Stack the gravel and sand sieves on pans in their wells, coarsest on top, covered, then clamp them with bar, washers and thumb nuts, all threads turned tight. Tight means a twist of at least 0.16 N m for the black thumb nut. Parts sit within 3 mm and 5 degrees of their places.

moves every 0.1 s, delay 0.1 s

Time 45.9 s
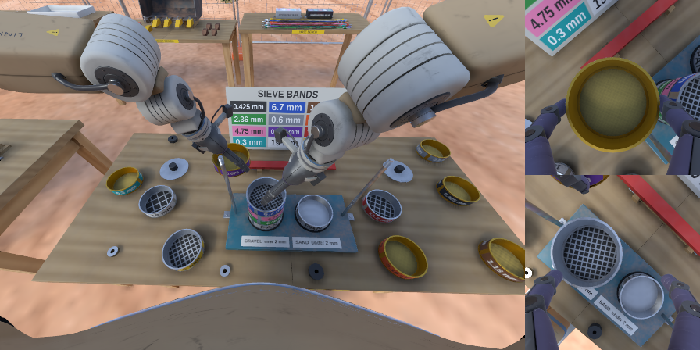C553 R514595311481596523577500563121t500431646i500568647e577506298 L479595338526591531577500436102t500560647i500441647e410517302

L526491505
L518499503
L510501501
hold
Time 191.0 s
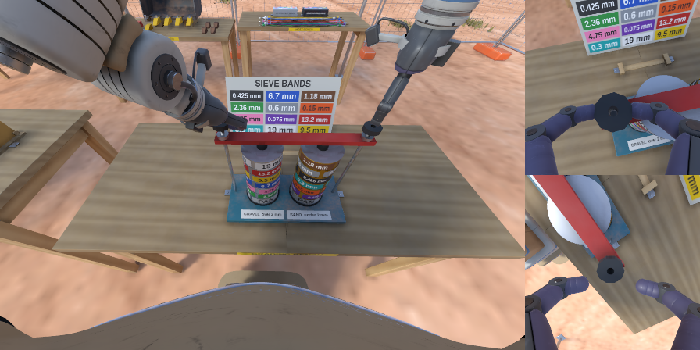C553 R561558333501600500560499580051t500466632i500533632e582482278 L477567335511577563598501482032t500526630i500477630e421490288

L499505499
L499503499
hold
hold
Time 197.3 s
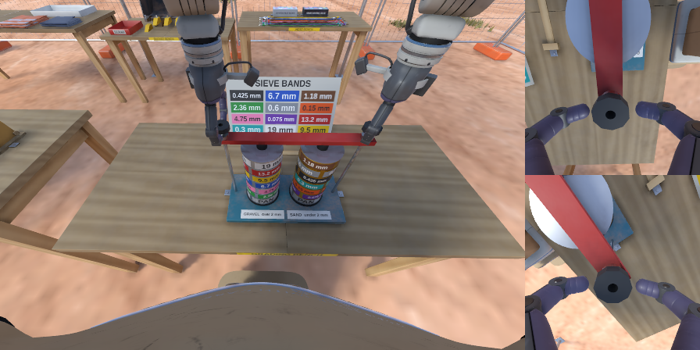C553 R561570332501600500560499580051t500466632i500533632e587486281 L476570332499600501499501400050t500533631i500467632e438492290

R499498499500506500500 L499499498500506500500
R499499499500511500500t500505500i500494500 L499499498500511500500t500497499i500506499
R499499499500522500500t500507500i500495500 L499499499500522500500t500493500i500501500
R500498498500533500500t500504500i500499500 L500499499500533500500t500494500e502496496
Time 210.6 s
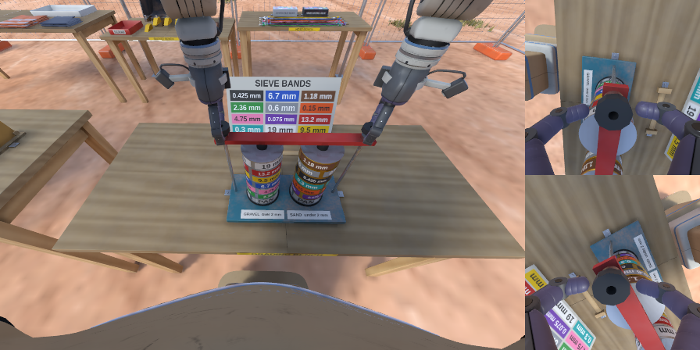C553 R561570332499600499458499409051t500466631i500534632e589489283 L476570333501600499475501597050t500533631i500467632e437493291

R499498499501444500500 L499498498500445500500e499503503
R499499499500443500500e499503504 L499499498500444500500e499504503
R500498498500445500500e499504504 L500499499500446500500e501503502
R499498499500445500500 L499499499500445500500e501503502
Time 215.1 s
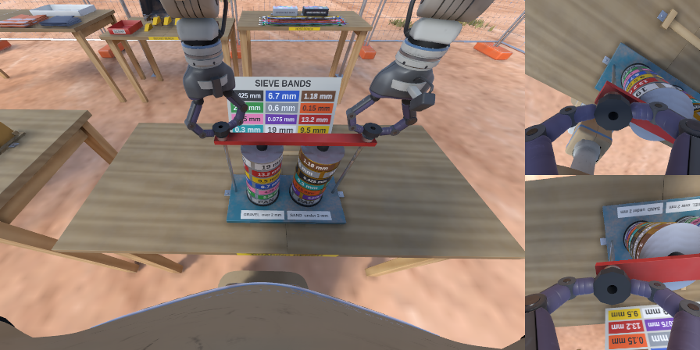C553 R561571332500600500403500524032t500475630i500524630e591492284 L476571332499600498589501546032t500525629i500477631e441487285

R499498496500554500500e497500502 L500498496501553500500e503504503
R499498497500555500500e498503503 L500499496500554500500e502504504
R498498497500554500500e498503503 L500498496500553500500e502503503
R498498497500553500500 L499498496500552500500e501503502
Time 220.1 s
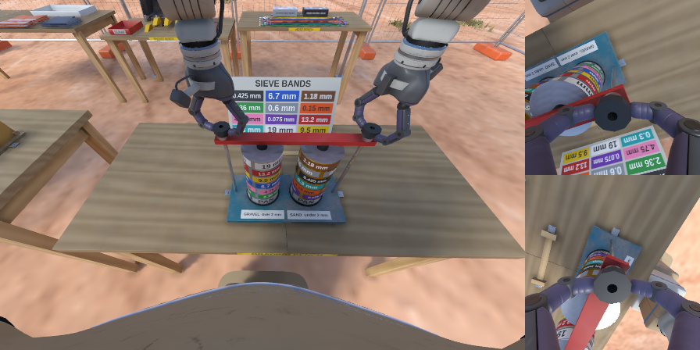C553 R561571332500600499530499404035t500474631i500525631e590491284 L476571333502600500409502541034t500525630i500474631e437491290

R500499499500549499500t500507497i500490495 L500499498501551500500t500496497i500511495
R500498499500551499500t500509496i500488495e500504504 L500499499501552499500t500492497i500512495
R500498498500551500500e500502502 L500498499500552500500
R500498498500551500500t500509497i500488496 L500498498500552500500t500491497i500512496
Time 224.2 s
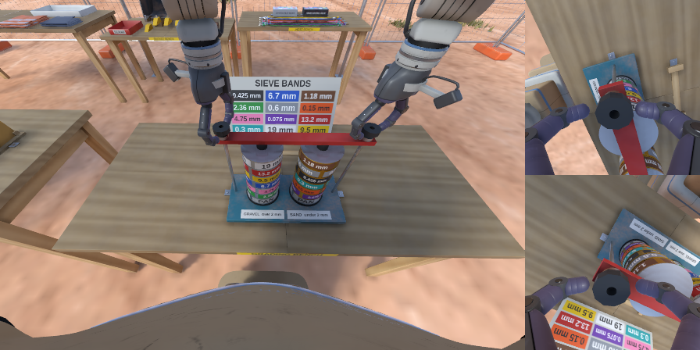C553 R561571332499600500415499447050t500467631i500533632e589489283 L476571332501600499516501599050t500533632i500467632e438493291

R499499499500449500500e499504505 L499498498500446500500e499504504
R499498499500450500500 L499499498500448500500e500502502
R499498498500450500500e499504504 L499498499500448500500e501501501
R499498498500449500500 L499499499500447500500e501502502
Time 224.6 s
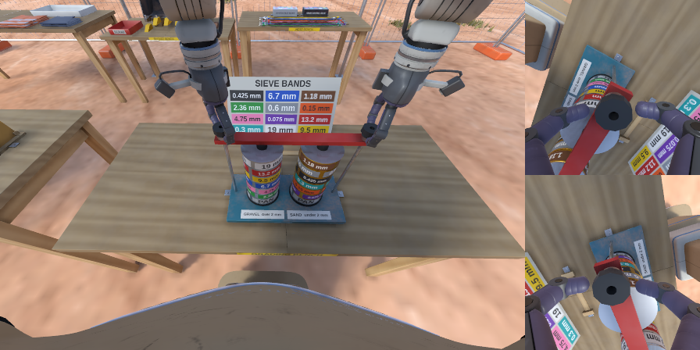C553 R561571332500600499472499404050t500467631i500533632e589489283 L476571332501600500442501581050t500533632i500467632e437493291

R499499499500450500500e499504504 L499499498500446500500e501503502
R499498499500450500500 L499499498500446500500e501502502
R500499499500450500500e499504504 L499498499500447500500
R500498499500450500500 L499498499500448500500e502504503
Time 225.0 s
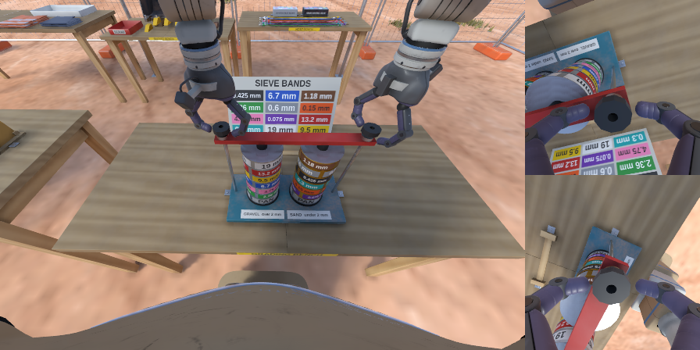C553 R561571332500600499545499411050t500467631i500533632e588489283 L476571332501600501401501516050t500533632i500467632e436493291

R499499499500450500500e500504504 L500499499500447500500e503502501
R499498499500450500500 L500499498500447500500e503501500
R499499498500450500500e500504503 L499499498500448500500e503503502
R499498498500450500500 L499499499500448500500e503503502
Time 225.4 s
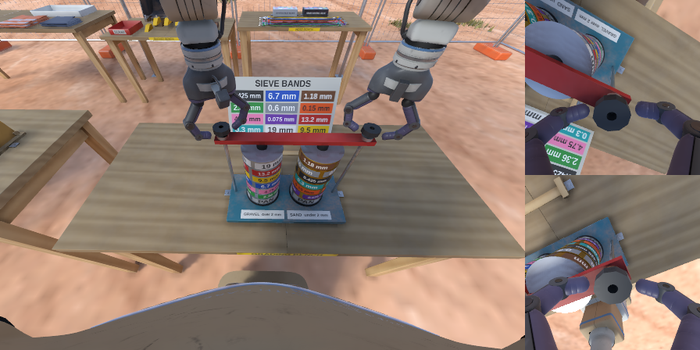C553 R561571332501600499593499463050t500467631i500533632e588489283 L476571332500600501418501443050t500533632i500467632e437493291

R499498499500456501500e501504504 L499498499500453500500
R500498499500465500500 L499498499500463500500
R500499499500480500500 L499499499500479500500
hold
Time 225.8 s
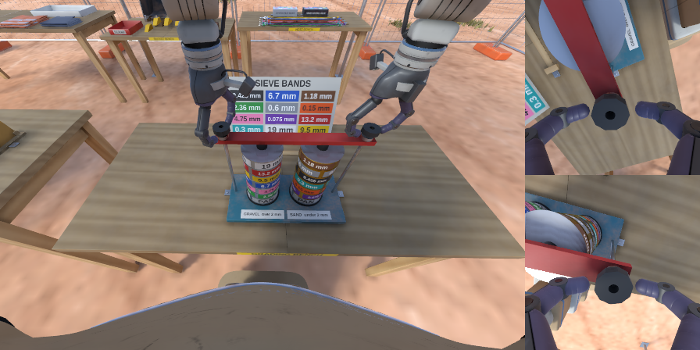C553 R561571332501600500597499525050t500467631i500533632e588489283 L476571332499600501471501404050t500533632i500467632e437494291

hold
hold
hold
R499498499500501500500t500505499i500495499 L499498499500501500500t500495498i500505498
R499498499500502500500 L499499499500502500500
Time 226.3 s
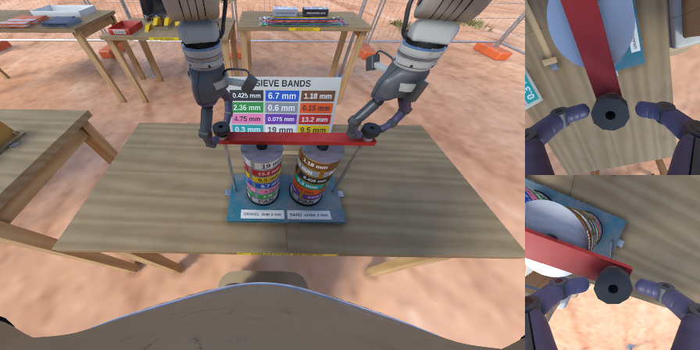C553 R561571332501600500595499532050t500467631i500533632e588489283 L476571332499600501477501403050t500533632i500467632e438494292

R499498499500506500500 L499499499501506500500
R499499499500511500500t500504500i500494500 L499499498501512500500t500493500i500505500
R499499498500521500500t500507500i500495500 L500498498500522500500t500493500i500505500
R500499498500532500500i500495500 L500499498500533500500i500500501
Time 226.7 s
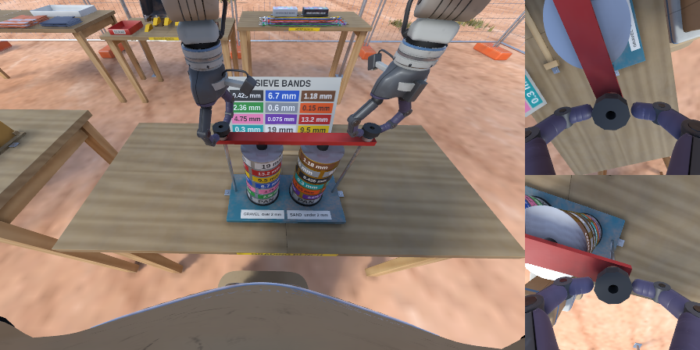C553 R561571332501600499597500523039t500472630i500528631e588489283 L476571332499600502468501405039t500527630i500472630e437494291

R500498499501542500500t500499499i500499499 L500499498500544499500t500501499i500502499e501495496
R500498499500549499500t500500498i500494497 L499499499500552499500t500499498i500508497
R500499499500552500500t500504497i500490495e499506506 L499499499500555500500t500495497i500513494
R499499499500552500500t500508497i500487495 L499498499500555500500t500493497i500514494
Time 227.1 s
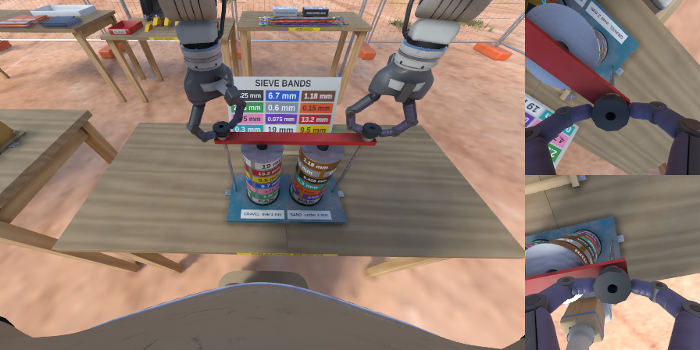C553 R561571332500600499594499466035t500474630i500525631e590491285 L476571333501600502420501441036t500525629i500472631e437491289

R499498498500552500500e499502503 L499498498500555500500i500513495
R499498499500552499500t500508497 L499498498500555500500t500493498
R499498498500553499500e498501503 L499498498500556500500
R500498498500553500500i500488495 L499498498500555499500e502502502
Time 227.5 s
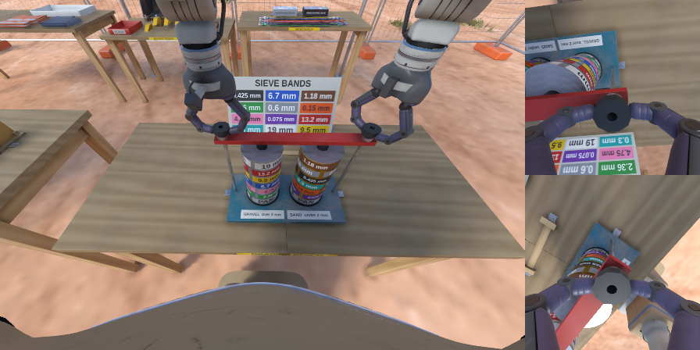C553 R561571332500600499544499410032t500475629i500524630e590492285 L476571332501600501402501517034t500525629i500474630e439488286

R500498498500553500500e499502502 L500498498500555499500e500506506
R500498498500553500500 L500498498500556499500e501506506
R500498498500552500500e499502502 L500498498500555500500e503505504
R500498498500552500500 L500499498500555500500
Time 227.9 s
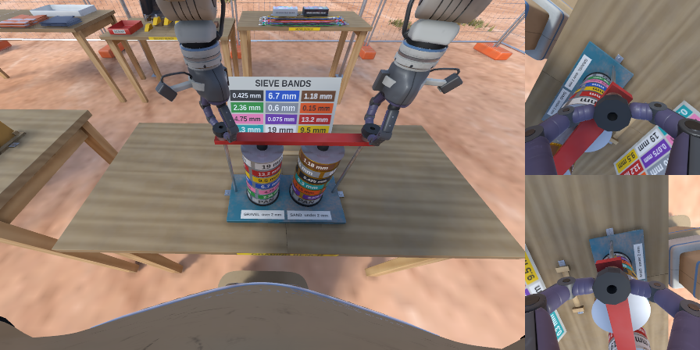C553 R561571332500600499468499405032t500475630i500523630e591492285 L476571332501600499446501584034t500525630i500475630e439488286

R500498497500552500500e499502503 L500498497500555500500e504504503
R500498497500553500500 L500498497500555500500
R500498497500554500500e499502502 L500499497500556499500e503505504
R500498497500553500500 L500499497500556499500e503506505
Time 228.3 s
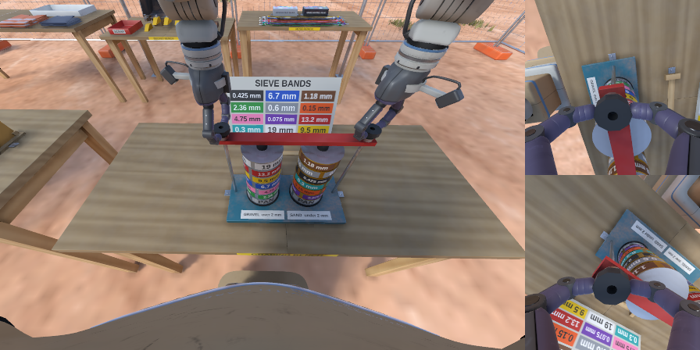C553 R561571332499600500411499454032t500475630i500523630e591492285 L476571332500600499523501597033t500525630i500475630e440487285

R500498497500553500500e498502503 L500498497500556500500e504505505
R500498497500553500500e499502503 L500498497500556500500e505505504
R500498496500552500500e498502503 L500499497500554500500e504505504
R499498497500553500500e498503504 L499499497500556500500e504504503
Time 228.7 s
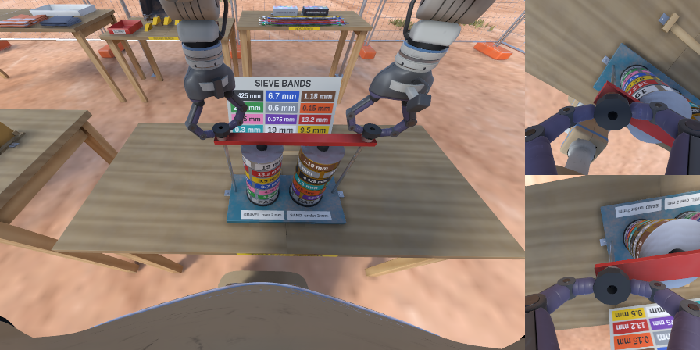C553 R561571332500600500404499529032t500475629i500524630e591492284 L476571332500600499587501550033t500525630i500475630e440488285

R499498497500553500500e498502503 L499499496500556500500e503504503
R499498497500554500500 L499499496500556500500e502504503
R499498497500554500500e497503503 L499499497500556500500e501504503
R498498497500552500500 L499499497500555500500
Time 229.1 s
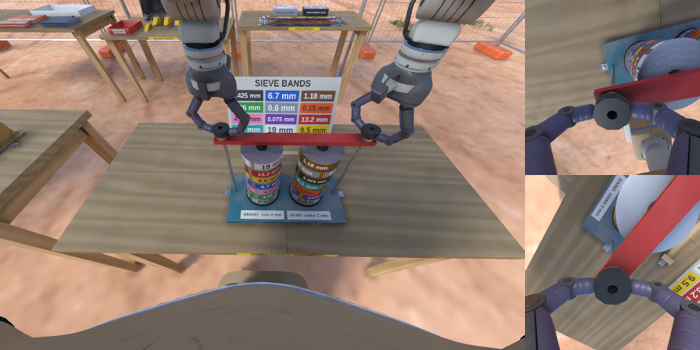C553 R561571332500600501452500588032t500475629i500524630e591492284 L476571332498600499596501472033t500525630i500475630e441487285

R498498497500546500500 L499499497500549499500
R498498497500536500500 L499499498500539499500
R498498498500521500500 L501498499500523499500
L501499499500508500500
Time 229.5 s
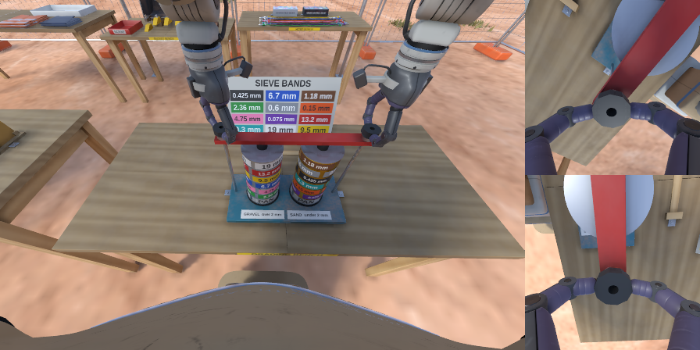C553 R561571332500600500516499599032t500476629i500525630e592493286 L476571332499600500556501417033t500524630i500475630e442486283

R498498498500501500500
hold
Rt500505498i500490496 Lt500496498i500509497
R498498498500498500500t500502499i500496499 L500498498500499500500t500499499i500503499
R498498498500495500500t500499500i500501500 L500498498500496500500t500501500i500499500
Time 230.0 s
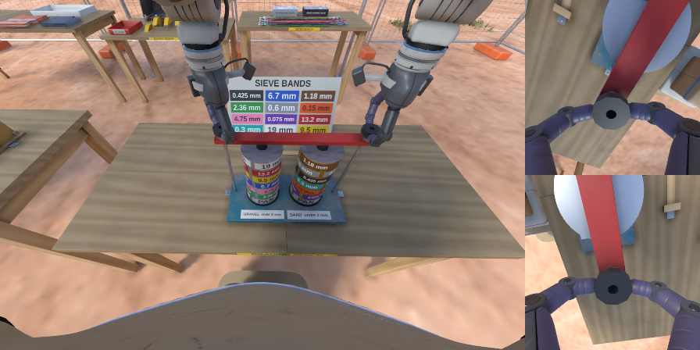C553 R561571332500600500522500598032t500476629i500525630e592494286 L476571332499600500549501413032t500523629i500475630e442486283

R499498498500486500500t500497500i500503500e496498500 L500499498501489500500t500503500i500497500
R499499498500475500500t500495500i500505500 L499499499501481500500t500505501i500496500
R499499498500463500500t500492502i500508502 L499499499500472500500t500508502i500493502
R499498499500453500500i500506501 L499499499500464500500i500493503
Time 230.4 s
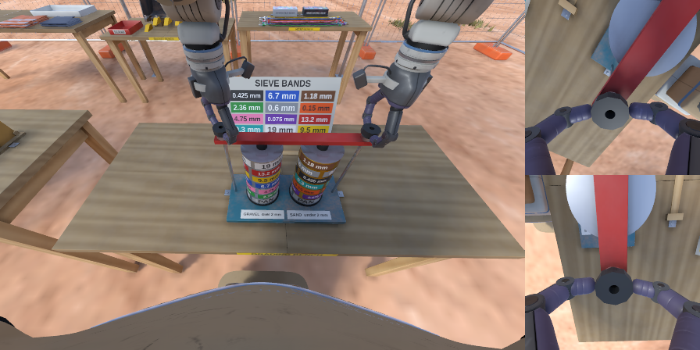C553 R561571332500600500503500600039t500473630i500528631e591492285 L476571332499600501562501421039t500526630i500471631e441486284

R499498499500450500500i500503501 L499499499500461500500t500504501i500497501
R499498499500448500500e494494497 L499498499500459500500t500502500
R499498499500448500500 L499498499500460500500i500501499
R499498499500448500500e498500501 L499498499500460500500
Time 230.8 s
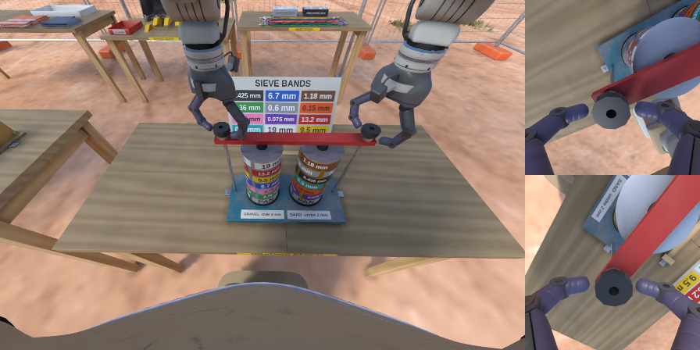C553 R561571332500600500437500577051t500466632i500534632e590490284 L476571332499600499594501466050t500533631i500466632e440488286

R499499499500448500500e502506505 L499499499500460501500
R500499499500449500500 L499499499500461501500
R500498499500448500500e499504503 L500499498500461500500
R499498498500450500500 L499498499500462500500
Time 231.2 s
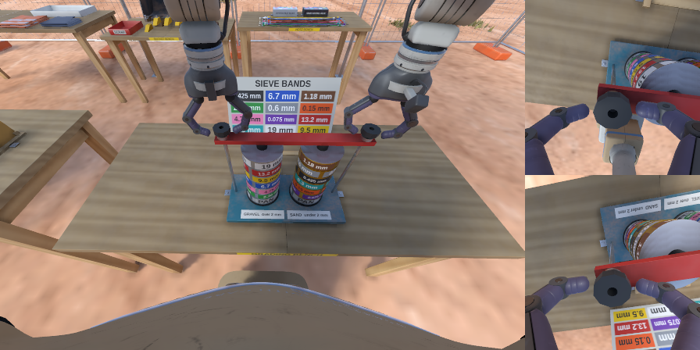C553 R561572332499600500401499512051t500466632i500534632e590490283 L476572332499600499597501524050t500533631i500467632e440491289

R498498498500455500500e499503504 L499499499500466500500
R499498499500463500500 L499499499500472500500
R499499499500478500500 L499499498500483500500e501503502
hold
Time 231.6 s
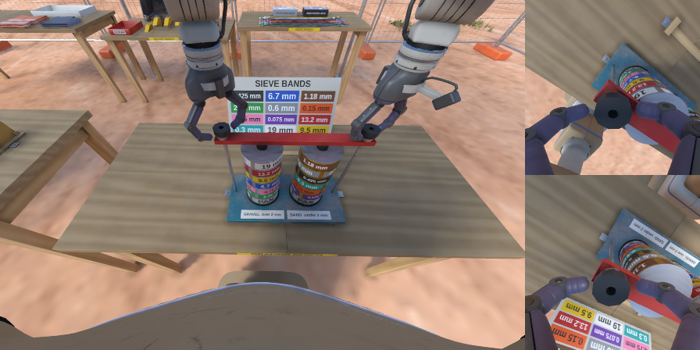C553 R561572332499600500414499449051t500466632i500534632e590490283 L476572333500600498574501567050t500533631i500467632e438494292

hold
hold
R500498499500500500500
hold
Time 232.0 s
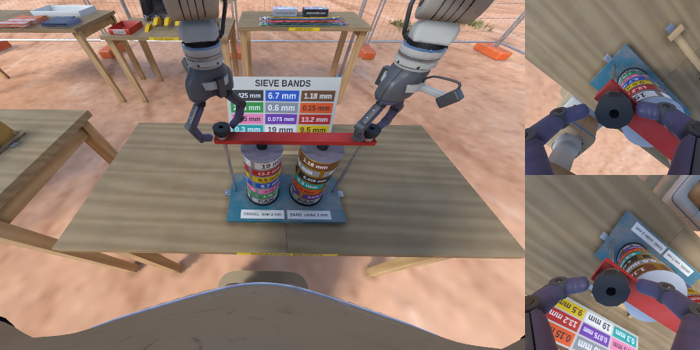C553 R561571332499600500418499443051t500466632i500534632e589489283 L476571332500600498570501571050t500533631i500467632e439493291

Rt500505498i500495498 Lt500495499i500505499
R499499499500501500500 L499499499500501500500
R499499499500504500500t500504499i500495499 L499499499500503500500i500505499
R499498499500509500500t500505500i500495500 L499499499500506500500t500498499i500506499
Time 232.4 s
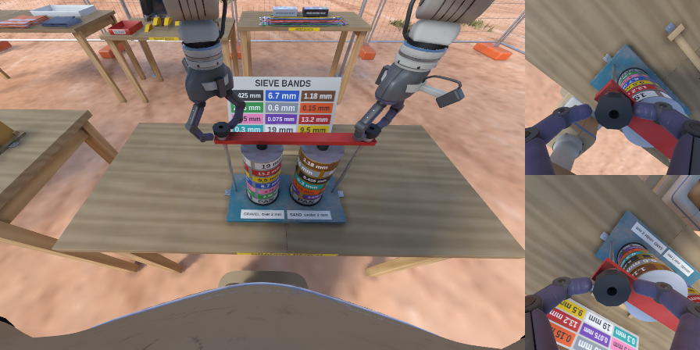C553 R561571332499600499417499444042t500471630i500530631e589489283 L476571332500600498571501570042t500529630i500470631e439493291

R499498499501517500500t500507500i500495500 L499498498500512500500t500493500i500505500
R499498498501528500500i500495500 L499498498501520500500t500494500i500505500
R499498498500537500500t500499500i500499500 L499498498501528500500t500501500i500505500
R499498498500544500500t500503498i500493497 L499499498500533500500t500500498i500504498
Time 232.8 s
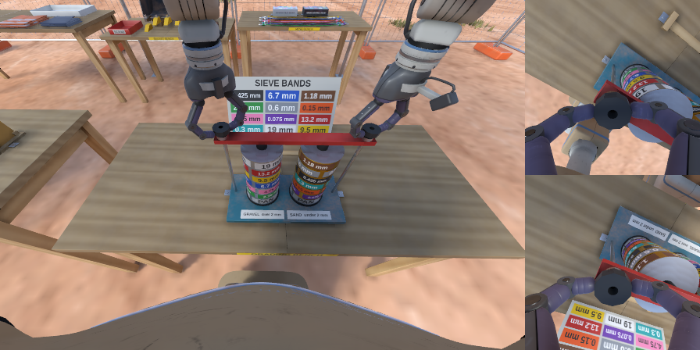C553 R561571332499600500404499473036t500474631i500527631e590490284 L476571332499600499585501552034t500526631i500475631e439492290

R499499499500547499500t500506496i500487494e499505505 L499499499500535500500t500495497i500510495
R499499499500549500500t500510495i500483492 L499498500500536499500t500490496i500514493
R500498499500549500500i500485493e498502503 L499498499500536499500t500490496i500515493
R500498499500550500500t500510496i500484493e498502503 L499498500500536500500t500488496i500516493
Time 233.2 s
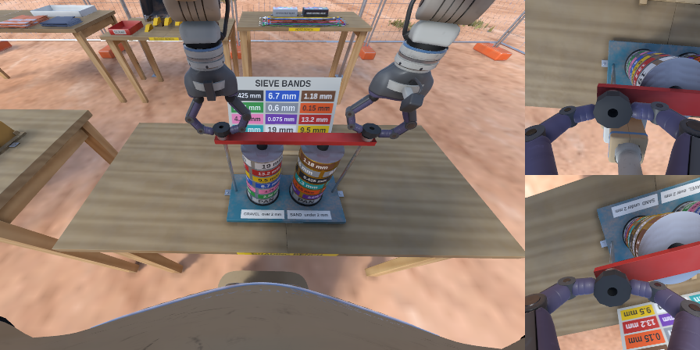C553 R561571332499600501408499540032t500475629i500524629e592492285 L476571332499600499600501504032t500525629i500477630e440490288

R500498499500550500500e497500501 L500498502500536500500i500516493
R502499501500550500500i500484493 L501498503500536499500t500491497
R504499503500548500500t500507497e501503503 L502498505501535499500e501501501
R507499503500543500500e501500500 L504498506501531499500
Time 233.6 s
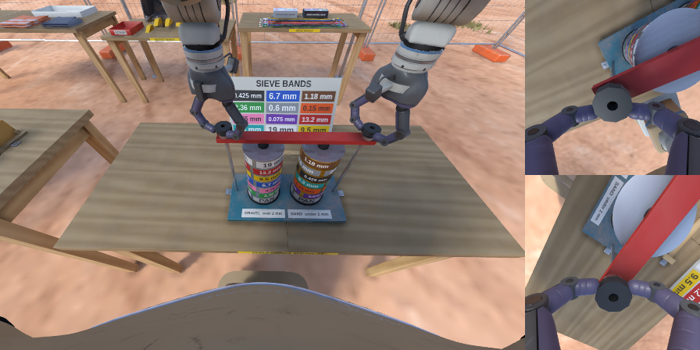C553 R560571332500600500456500590028t500478628i500523630e592492287 L476571332499600499589501454027t500523629i500479630e442488287

R511499503500532500500e502499499 L505498504500522500500
L505498503500511501500
R515498500501507500500 L505498502
hold
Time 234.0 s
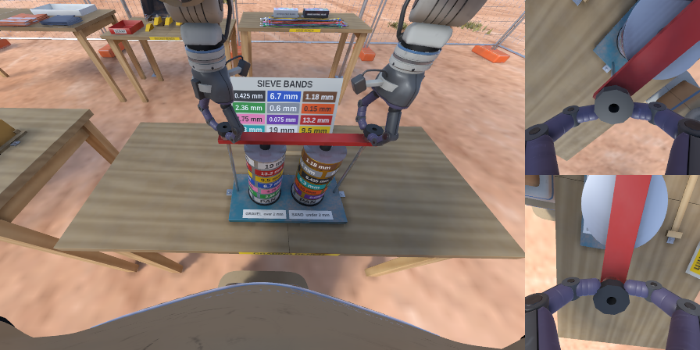C553 R560571333500600500489500599025t500479628i500520629e592492286 L477572332498600499574501433028t500524630i500480629e444487286

Rt500506497
Ri500487494
R511500498500505500500 L506498502501505500500
R511500498500513500500 L506498502501514500500
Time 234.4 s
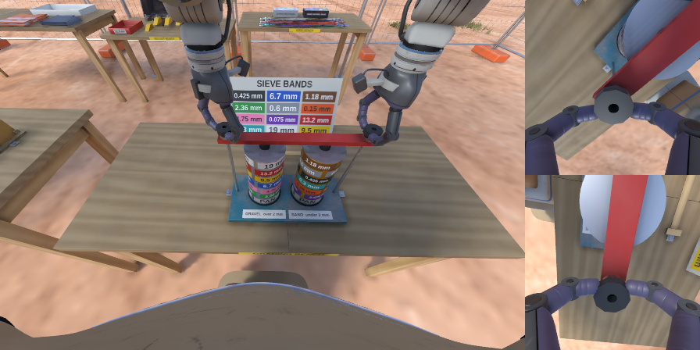C553 R560571333500600501491499600026t500479628i500521629e592492286 L477572332498600500574501433028t500524630i500480629e444487286

R511499498500520500500 L506498502500520500500
R510499498500523500500 L506498502500522500500
R510499498500518501500 L506498501500518500500
R509500497500510501500 L507498501501510500500
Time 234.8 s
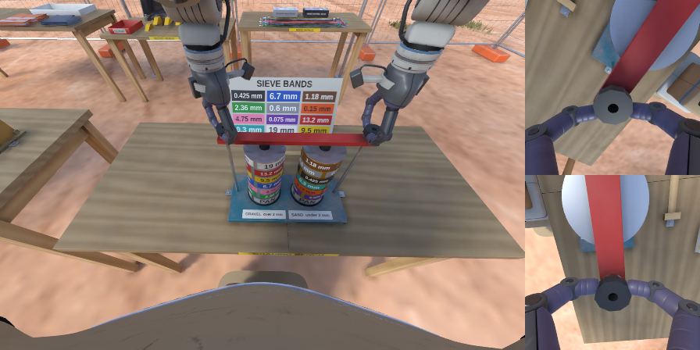C553 R561571333501600501517499599028t500478628i500522630e593493286 L476572332498600500554501416029t500524630i500479629e444486284

hold
R509500496499502500500
hold
hold
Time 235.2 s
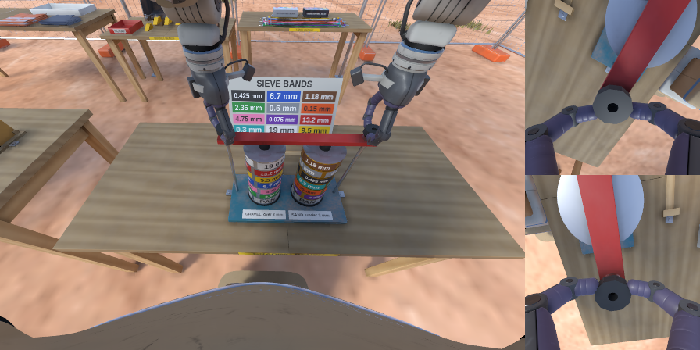C553 R561571333500600501520499598028t500478629i500523630e593493286 L476572332499600500551501414029t500524630i500479629e444486284

hold
Rt500504498i500492497 L508498501500503500500t500495498i500508497
R509500496500503500500t500499500i500499500 Lt500501500i500501500
Rt500498500i500502500 Lt500502500i500498500
Rt500496501i500503500 L507498500t500504500i500497500
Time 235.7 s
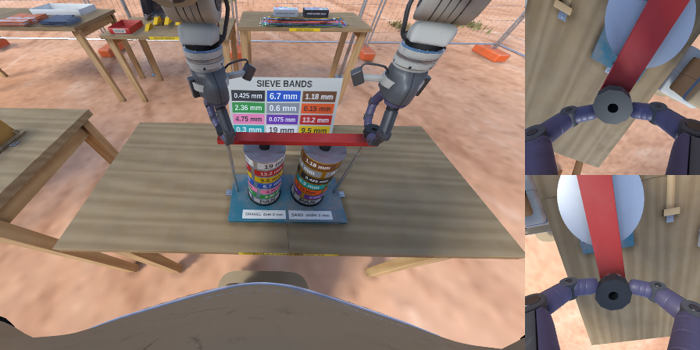C553 R561571332500600501521499598032t500477629i500525630e593493286 L477572332499600501550501413033t500526630i500476630e444486283

Rt500491501i500507502 Lt500509501i500492501
R498496498t500487506i500512506 L498497498t500510505i500488506
R496489499i500509505 L497490498t500507504i500488506
R499481499500499500500t500496503i500504503 L497482499500499500500i500494504
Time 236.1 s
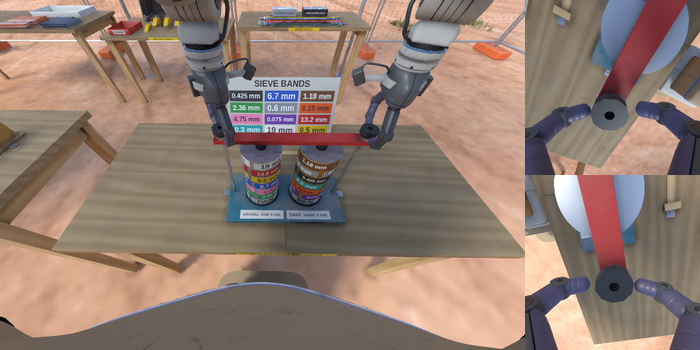C553 R561571332500600500523500597053t500465633i500534634e592493286 L476571332499600500549501413053t500535633i500466634e442486283

R504473498500497500500e489485489 L495473498500498500500t500500501i500500501
R511469496500495500500t500502500e490481484 L489469496500495500500
R524474491500490500500 L474475492500490500500
R537484488500485500500t500500501 L460485490500485500500
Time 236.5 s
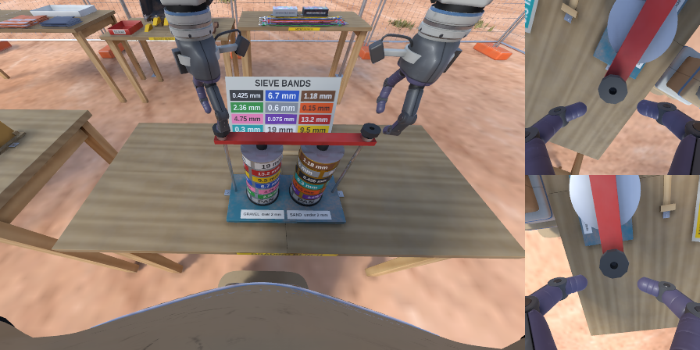C553 R565560331500600501517499599056t500464635i500536636e589487281 L473560331499600501554501416056t500536635i500463636e441482279

R545493487500483499500 L453493489500482500500t500501500e461496498
R546497487500482499500 L453496488500482500500e458502503
R540498488500484499500 L457498489500484501500e461506505
R534498489500487500500 L464499490499486501500e468508505
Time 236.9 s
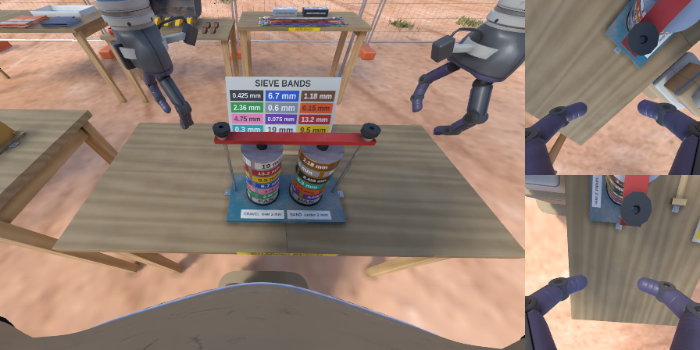C553 R584558326500600501492499600056t500464635i500536636e598484272 L454557327499600501573501432057t500537635i500463636e425479276

R524498492500490499500 L474499493499490501500e478508505
R516498495500493499500 L482499495500494501500
R508498497 L490499497500497501500
hold
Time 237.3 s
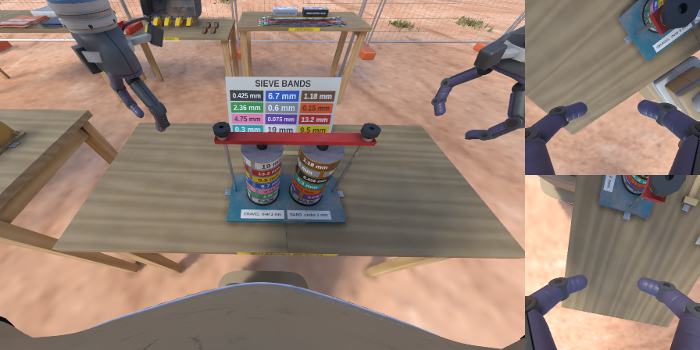C553 R593557324500600501479499598056t500464635i500536636e604484268 L444557325499600500581501442057t500537635i500463636e414481276

hold
hold
hold
hold
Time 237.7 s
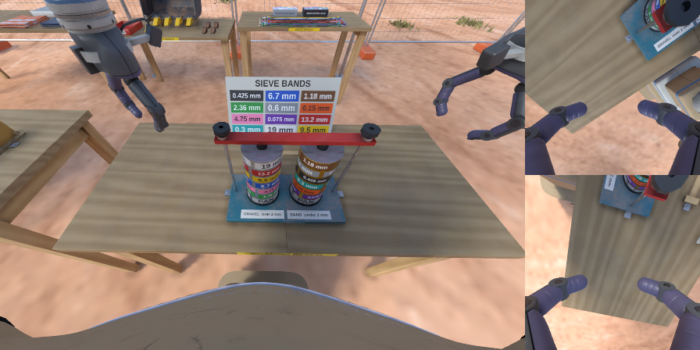C553 R594557323500600501479499598056t500464635i500536636e604484268 L444557325498600500581501442057t500537635i500463636e414481276

hold
R499498499
hold
hold
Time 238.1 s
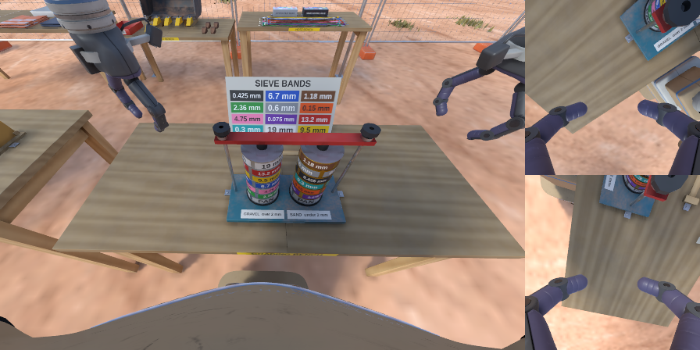C553 R593557324500600501479499598056t500464635i500536636e604484268 L444557325498600500581501442057t500537635i500463636e414481276

hold
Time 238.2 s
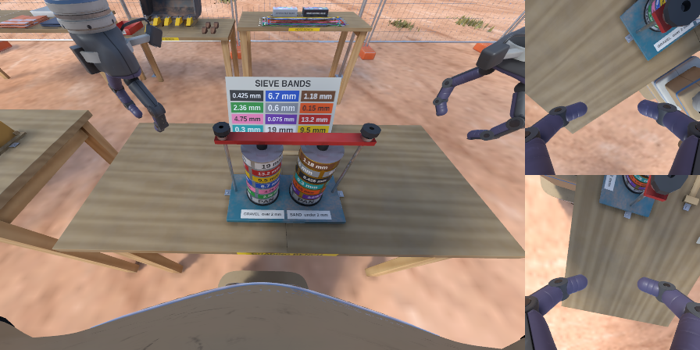C553 R593557324500600501479499598056t500464635i500536636e604484268 L444557325498600500581501442057t500537635i500463636e414481276

hold
R499498499
done
